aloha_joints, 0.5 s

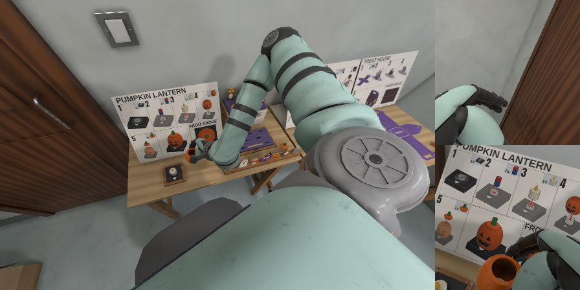R joints 91 49 -127 138 157 89 -33, 362 -116 130, 19 48 -86, 93 -37 0, 51, tips 12 7 105, 17 70 105, 3 71 105. L joints 47 141 7 139 -119 95 -45, 333 320 615, 92 -8 -39, -8 -100 0, 81, tips 13 10 103, 18 -89 104, 3 -89 105. Torso joints 315. Base. Head -32 54. Camera 82 -38 631, 45 -31 -84, -53 -85 3
[0.821, 2.469, 0.122, 2.421, -2.083, 1.664, -0.793, 1.00, 0.013, 0.010, 0.103, 0.018, -0.089, 0.104, 0.003, -0.089, 0.105, 1.595, 0.857, -2.218, 2.417, 2.743, 1.557, -0.571, 0.63, 0.012, 0.007, 0.105, 0.017, 0.070, 0.105, 0.003, 0.071, 0.105, 0.315, 0.000, 0.000, 0.000, -0.560, 0.948]

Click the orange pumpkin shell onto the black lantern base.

[0.826, 2.470, 0.122, 2.419, -2.080, 1.665, -0.799, 1.00, 0.013, 0.010, 0.103, 0.018, -0.089, 0.104, 0.003, -0.089, 0.105, 1.482, 0.613, -1.940, 2.308, 2.856, 2.101, -0.683, 0.45, 0.016, 0.048, 0.093, 0.017, 0.042, 0.098, 0.004, 0.054, 0.101, 0.314, 0.000, 0.000, 0.000, -0.558, 0.947]
